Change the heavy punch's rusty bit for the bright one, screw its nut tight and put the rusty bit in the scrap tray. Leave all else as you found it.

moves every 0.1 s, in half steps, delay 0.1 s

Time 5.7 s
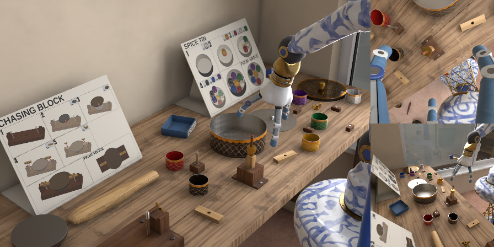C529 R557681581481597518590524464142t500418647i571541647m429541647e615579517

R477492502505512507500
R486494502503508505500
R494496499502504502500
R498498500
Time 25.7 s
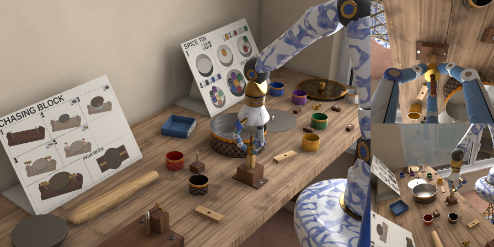C529 R549705586500600501438499579021t500482646i516510647m484509646e603590554

R500498500500380498500
R500498500500378500500
R500498500500380500500e527512529
R500498500502380500500i484488490m516492491
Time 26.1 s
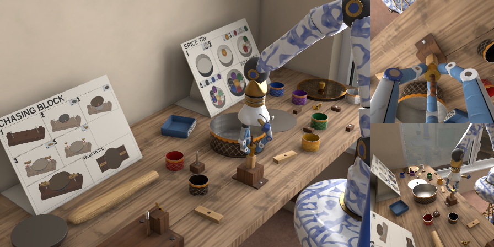C529 R549705586500600500400500502021t500482646i516510647m484509646e607592559

R500500500502380500500
R498500498502380500500
R498498500502382500500e530524536
R500498500500382498500
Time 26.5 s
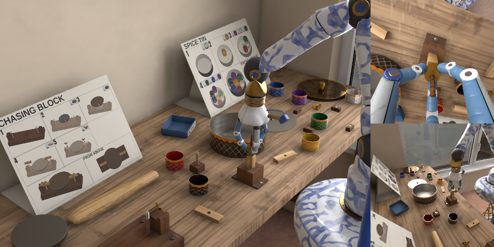C529 R549705586500600500435500424021t500482646i516509647m485509646e613596566

R500500500500380498500
R500500498502380500500
R500498498502380502500
R500498498500390500500e528536537
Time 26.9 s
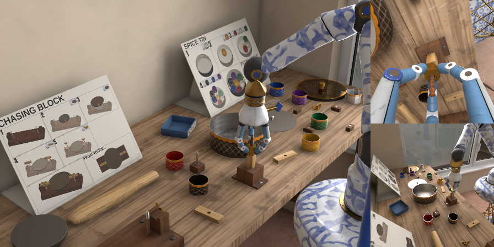C529 R549705586500600500518500402021t500482646i516509646m485509646e619602573

R500500500500432500500
R500500500500474500500
Rt500511495i486490492m513493493
R500498498500500500500t500509496i489491494m510494495
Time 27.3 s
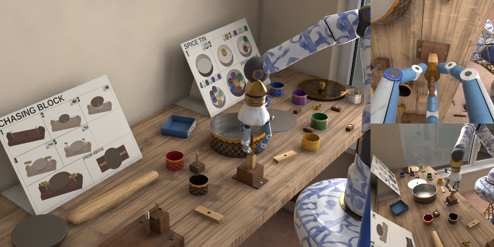C529 R549705586500600500547500412021t500481646i516509647m485509646e621605577

Rt500507497i491493495m508496496
Rt500503499i497498499m503498499
R500500500500510500500t500500499i500501500m500501500
R500500500500552500500t500499500i501501500m499501500
R500498500498594500500t500498500i501501500m499501500
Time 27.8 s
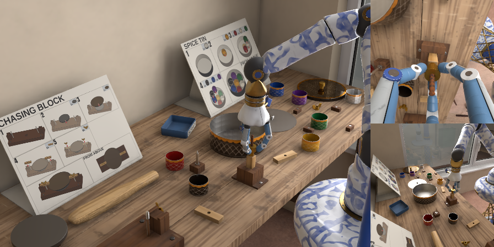C529 R549705586500600500533500406024t500480646i518510647m483511647e620603575

R500498500498616502500t500498500i502501499m498501499
R500500500498620502500t500497500i503502500m497501500
R500500500498620500500i502501500e471474467
R500498500498618500500i502501500m498501500
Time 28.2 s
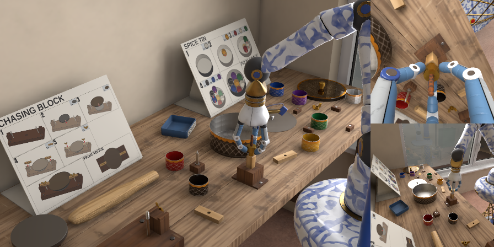C529 R549705586500600500450500414030t500476647i520512647m481511646e614597567

R500498500500620500500m498501500
R500498500500620500500
R500500500498622500500
R500500502498620502500e478488476
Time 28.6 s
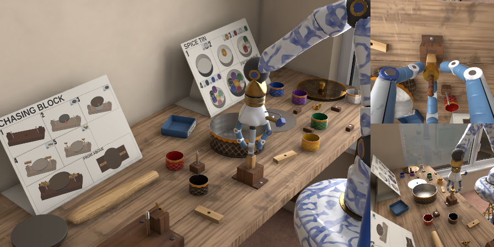C529 R549705586500600500401500485032t500476647i521512647m479512646e608592560

R500500500498620502500
R500498500500620500500
R500498500500618500500
R500500500498620502500
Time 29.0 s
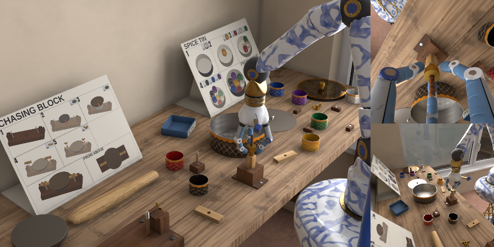C529 R549704586500600500419500559033t500476647i521512647m479512646e604590556

R502500500498618502500e486496485
R502500500500620500500
R500500500500620500500
R500500500500620502500
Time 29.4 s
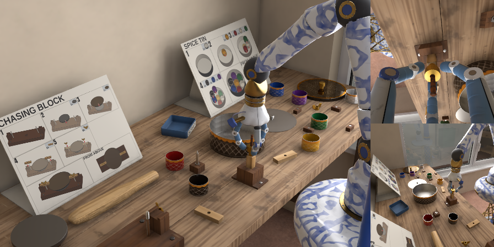C529 R549705586500600500506500600033t500476647i521512647m479512646e599589550

R500498500498620502500
R500498500498620500500
R500500500500618500500
R500500500500620500500
